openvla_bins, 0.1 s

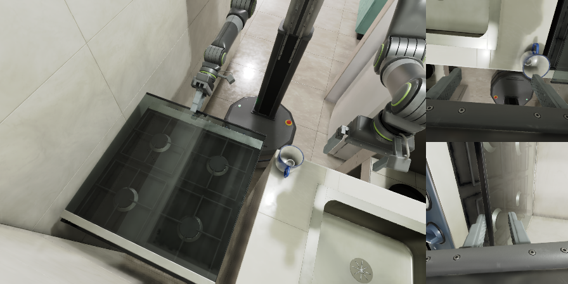R -65 -117 830, -35 94 -1, -14 -6 -99, 35. L 343 37 563, -4 49 87, -92 -35 16, 110. Camera 748, 4 -49 -87

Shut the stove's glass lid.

128 129 131 128 128 128 80 128 128 128 128 128 128 255
